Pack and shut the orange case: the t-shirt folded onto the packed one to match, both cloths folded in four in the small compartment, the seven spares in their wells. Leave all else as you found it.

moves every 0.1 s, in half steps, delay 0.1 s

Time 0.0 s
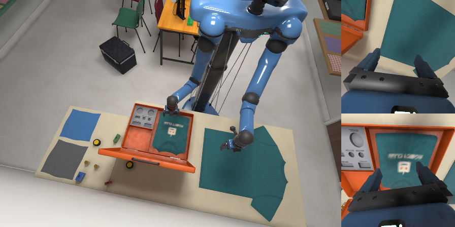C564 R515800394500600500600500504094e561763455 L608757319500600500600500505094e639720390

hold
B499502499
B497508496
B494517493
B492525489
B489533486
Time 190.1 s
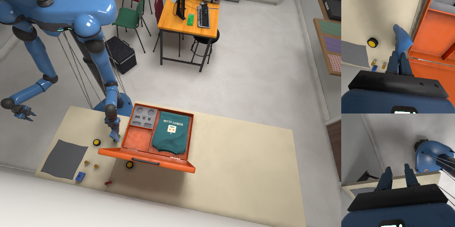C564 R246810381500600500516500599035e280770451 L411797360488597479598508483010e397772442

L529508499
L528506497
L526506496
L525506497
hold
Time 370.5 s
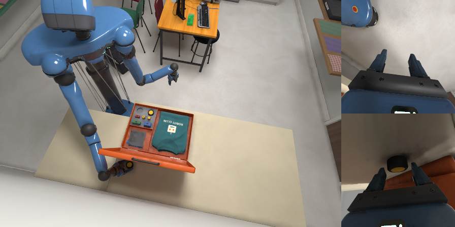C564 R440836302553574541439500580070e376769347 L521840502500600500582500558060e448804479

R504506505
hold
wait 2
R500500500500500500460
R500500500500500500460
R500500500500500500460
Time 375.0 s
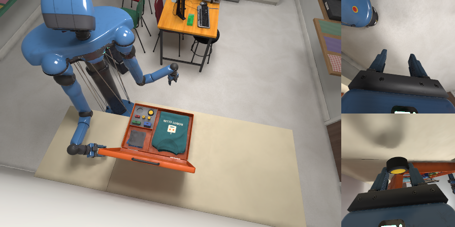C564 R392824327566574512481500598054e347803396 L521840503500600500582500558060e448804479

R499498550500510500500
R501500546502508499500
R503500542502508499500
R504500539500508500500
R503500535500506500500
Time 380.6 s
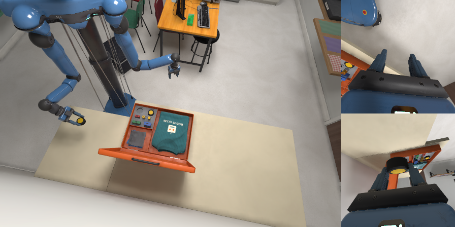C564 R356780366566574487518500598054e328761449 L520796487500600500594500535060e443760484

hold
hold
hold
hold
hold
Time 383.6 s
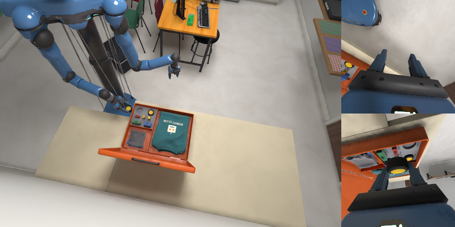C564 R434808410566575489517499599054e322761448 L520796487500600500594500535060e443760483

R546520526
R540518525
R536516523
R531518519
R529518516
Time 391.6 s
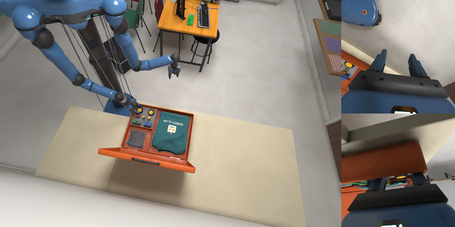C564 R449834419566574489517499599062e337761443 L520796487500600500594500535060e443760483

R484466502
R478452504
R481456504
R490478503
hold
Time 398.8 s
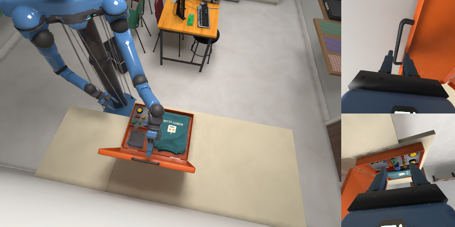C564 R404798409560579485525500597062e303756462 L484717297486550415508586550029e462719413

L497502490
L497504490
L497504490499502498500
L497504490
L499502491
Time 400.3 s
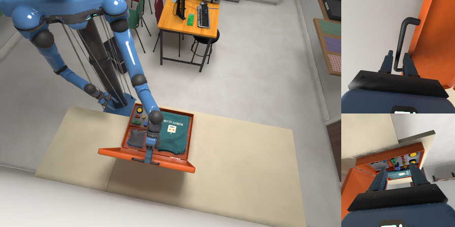C564 R404798409560579485525500597062e303756462 L483720289485550415509587549029e461713409

L499506491
L499504491
L499504491
L498504494
hold
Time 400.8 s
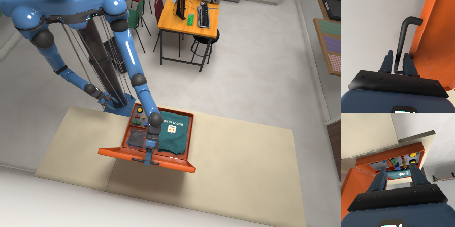C564 R404798409560579485525500597062e303756462 L483722286485550415509587549029e461711408

hold
L500500500500500500497
hold
hold
L498498501500500500497
hold
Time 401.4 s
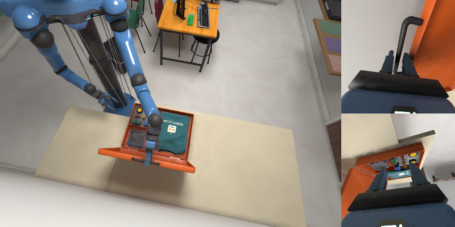C564 R404798409560579485525500597062e303756462 L483722286485550415509587549023e461711408

L500500500500500500497
hold
L501500502500500500497
hold
L500500500500500500497
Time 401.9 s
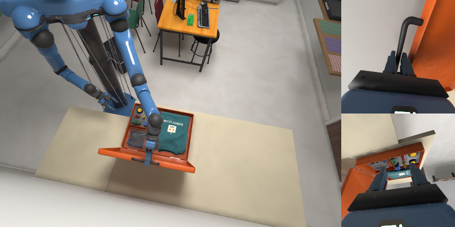C564 R404798409560579485525500597062e303756462 L483722286485550415509587549017e461711408

hold
L498498501500500500497
hold
L498498501500500500497
hold
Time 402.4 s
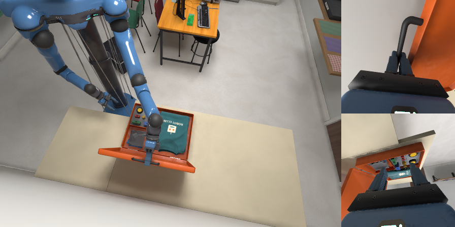C564 R404798409560579485525500597062e303756462 L483722286485550415509587549012e461711408

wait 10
L499496508501498502500
L500494517
L503492528501498502507
L504490536
L506488545
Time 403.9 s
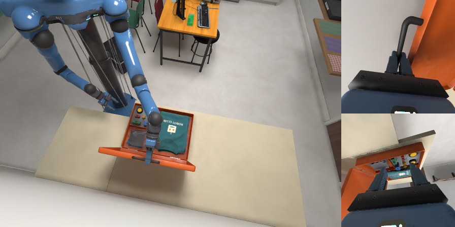C564 R404798408560579485525500597062e303756462 L484721289487550415509586550012e461716411

L506486552
L506488560504500502500
L508488566
L510490575504502502500
L510492579
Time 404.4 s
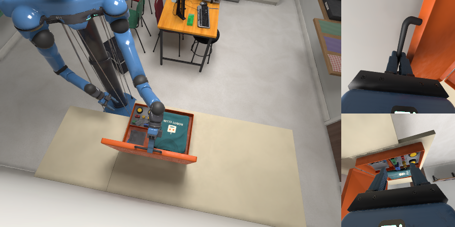C564 R405798408560579485525500597062e303756462 L486718305487552415509586551012e462726419

L510496579504500502500
L510498579506500501500
L510502579
L509504577504500502500
L511508576
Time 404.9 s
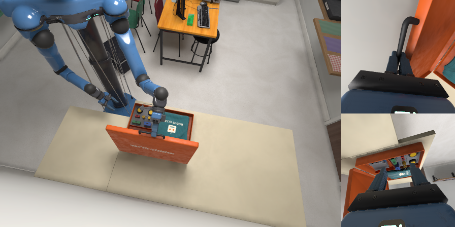C564 R405798409560579485525500597062e303756462 L490717325487554417509584553012e463734428

L511512576506500501500
L511514576
L510518575504500502500
L510520575504500502500
L510524575504500502500
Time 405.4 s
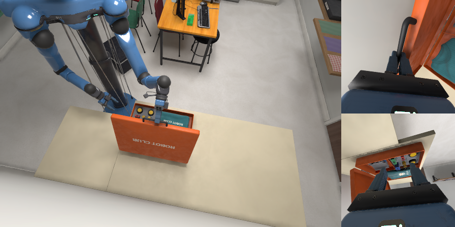C564 R404798409560579485525500597062e303756462 L493721349487556418509583555012e464744442

L509526573506500501500
L510530572
L509532570504502502500
L509534570
L508534566504500502500
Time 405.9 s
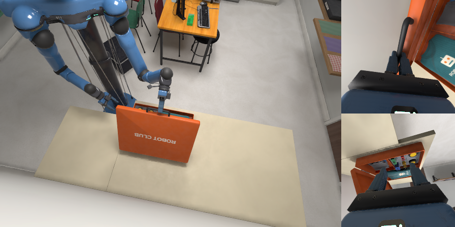C564 R404798409560579485525500597062e303756462 L497729369487559420510581558012e461751455

L508534559
L505532551503500500500
L505528544
L500516524
hold
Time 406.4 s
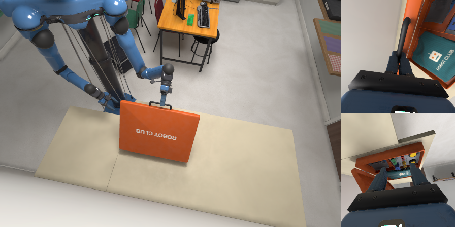C564 R405798409560579485525500597062e303756462 L499738383488560421510580559012e456755464

L497498500
L497498500501500502500
hold
L499504508501502502500
L502514520502502503500
L505526534
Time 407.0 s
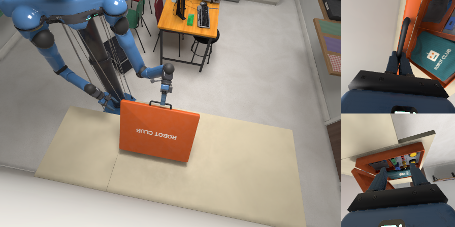C564 R405798408560579485525500597062e303756462 L499740385487561422510579560012e456755465

L507534544503500500500
L508544551
L507550554504500502500
L508556556506500501500
L507558554
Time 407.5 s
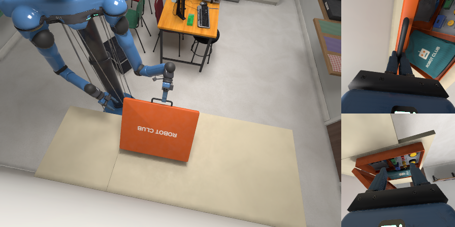C564 R404798409560579485525500597062e303756462 L501751398487563423510578562012e448759474

L508558551503500500500
L507560547503500500500
L506562545504500499500
L505564544
L505566541503500500500
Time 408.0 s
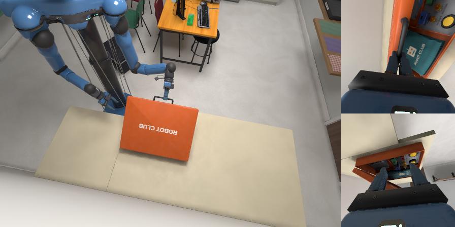C564 R404798409560579485525500597062e303756462 L504769412487565425511576564012e440761479

L504568539506500501500
L504570536
L503572535504500499500
L502572530
L503572528504500499500
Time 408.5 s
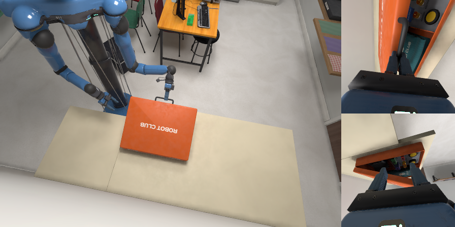C564 R404798409560579485525500597062e303756462 L505788422487567427511574566012e435761482

L500570524
L501566522504500499500
L500562517
L499556513503500500500
L498548511503500500500
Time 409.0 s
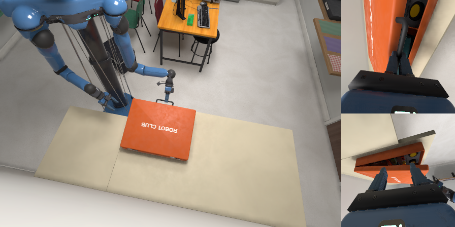C564 R405798409560579485525500597062e303756462 L506807427488569428511573568012e434761482

L499540508
L497532507503502500500
L497524507
L498514504503500500500
hold
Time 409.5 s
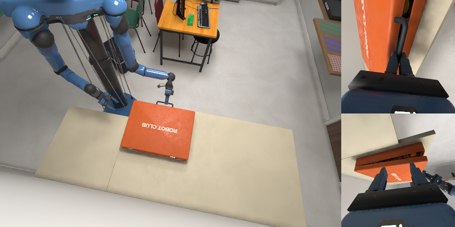C564 R405798408560579485525500597062e303756462 L506817429488570429511572569012e436761482

hold
hold
L497500502
L500504503
L501506504500502500500
L502506503
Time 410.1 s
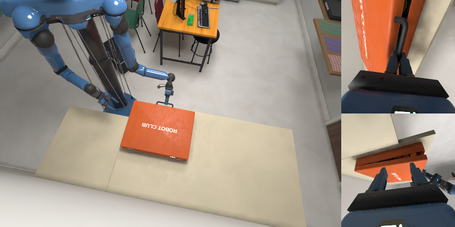C564 R404798408560579485525500597062e303756462 L506818429488570430511571569012e436761482

L502508503
L502508503
L501508504502500499500
L501508504
L502510503
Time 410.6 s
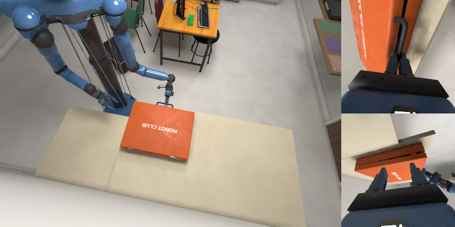C564 R404798408560579485525500597062e303756462 L506821429487570430511571569012e437761482

L502508503
L502506503
L502508503
L502508503
L502508503
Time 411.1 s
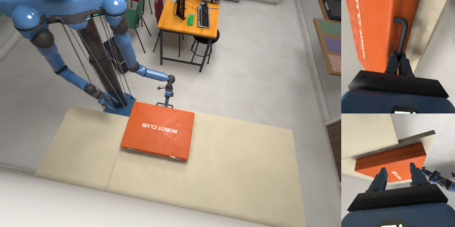C564 R404798408560579485525500597062e303756462 L506824429487570430511572569012e438761482

L502514503503500498500
L501500502502500499500
hold
hold
hold
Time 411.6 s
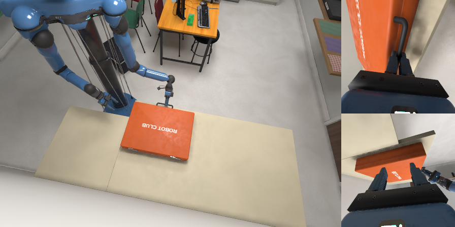C564 R404798408560579485525500597062e303756462 L506824429488570429511572569012e437761482

hold
hold
L502500503
L502500503503500498500
hold
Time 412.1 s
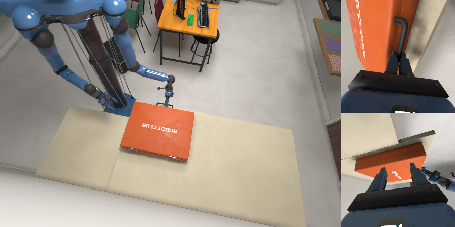C564 R404798408560579485525500597062e303756462 L506824429488570430511571569012e437761482

L502500503
hold
L500500500500500500500
hold
hold
hold
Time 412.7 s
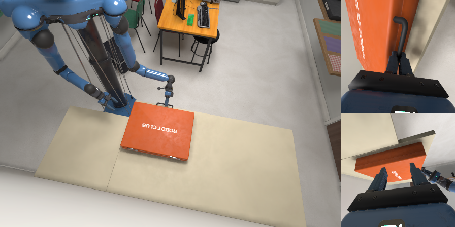C564 R404798409560579485525500597062e303756462 L506824429488570430511571570012e437761482

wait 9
L500500500500500500516
hold
hold
hold
hold
hold
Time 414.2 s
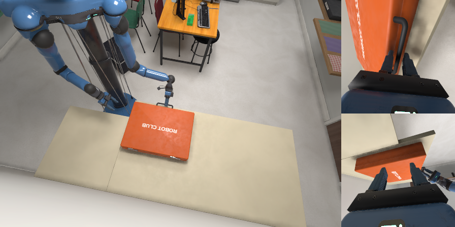C564 R404798409560579485525500597062e303756462 L506824429488570430511571570028e437761482

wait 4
L502494506
L503488515
L505478524502500499503
L505470531
L510462537500502500522
L519456540
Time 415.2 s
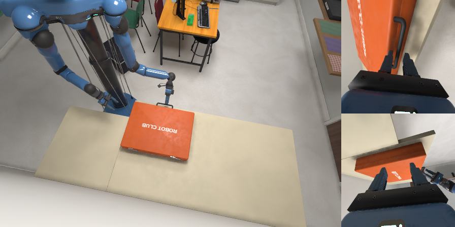C564 R404798409560579485525500597062e303756462 L508819435488571430512570570038e437761482

L528452542500500500525
L533452542
L533458538500500500516
L531464532
L523472525
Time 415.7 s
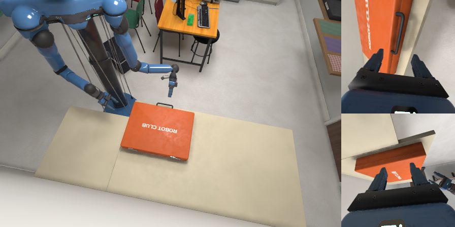C564 R404798409560579485525500597062e303756462 L515806446488571430512571570080e443760484

L516480515
L509488509
hold
hold
hold
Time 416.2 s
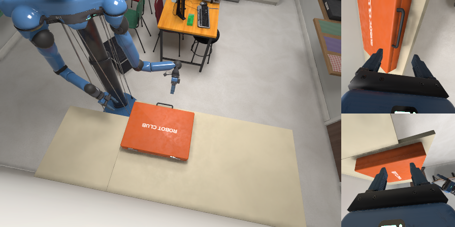C564 R404798409560579485525500597062e303756462 L519803450488571430512571570080e446760484

hold
hold
hold
hold
hold
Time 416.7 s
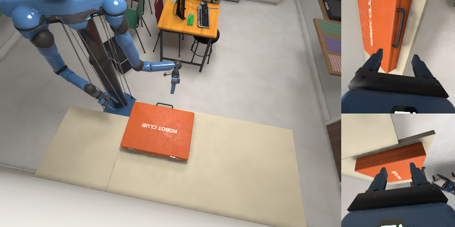C564 R404798409560579485525500597062e303756462 L519803450488571430512571570080e446760484

hold
hold
hold
hold
hold
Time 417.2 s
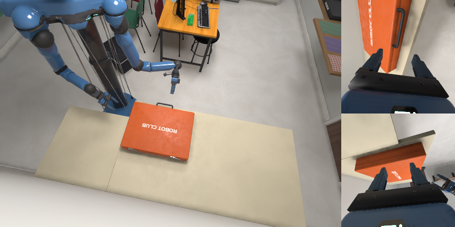C564 R404798409560579485525500597062e303756462 L519803450488571430512571570080e446760484

done
